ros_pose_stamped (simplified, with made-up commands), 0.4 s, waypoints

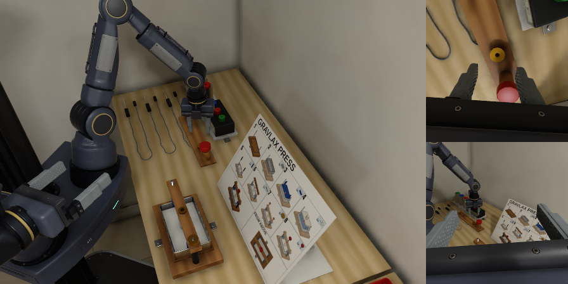R 357 -174 497, 14 99 -7, 97 -13 19, 110. L 307 439 103, -1 0 -100, 96 26 -1, 52. Base. Camera 774 -526 993, -30 68 -67, 93 36 -5
right_pose: {position: {x: 0.3571, y: -0.1744, z: 0.4969}, orientation: {x: -0.505, y: -0.530, z: -0.555, w: 0.395}}
right_gripper: {position: 0.1100}
left_pose: {position: {x: 0.3071, y: 0.4391, z: 0.1035}, orientation: {x: -0.607, y: -0.794, z: 0.004, w: 0.001}}
left_gripper: {position: 0.0523}
base: {forward: 0.0000, left: 0.0000, turn_left: 0.000}

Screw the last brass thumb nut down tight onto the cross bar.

right_pose: {position: {x: 0.3572, y: -0.1741, z: 0.4969}, orientation: {x: -0.504, y: -0.530, z: -0.556, w: 0.395}}
left_pose: {position: {x: 0.3071, y: 0.4379, z: 0.0232}, orientation: {x: -0.604, y: -0.797, z: 0.004, w: 0.002}}
base: {forward: 0.0000, left: -0.0001, turn_left: 0.000}
